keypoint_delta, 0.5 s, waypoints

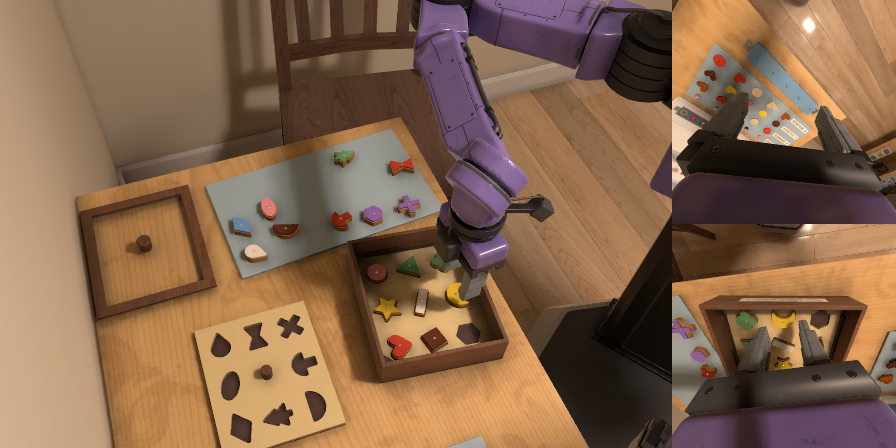R 176 825 535, 0 100 0, 39 0 -92, 41. L 319 666 187, 0 100 0, 80 0 -59, 94. Base. Camera 1694, 0 80 61, 100 0 0

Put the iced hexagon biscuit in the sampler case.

R485475519499500499501500500 L500500500 B500500500
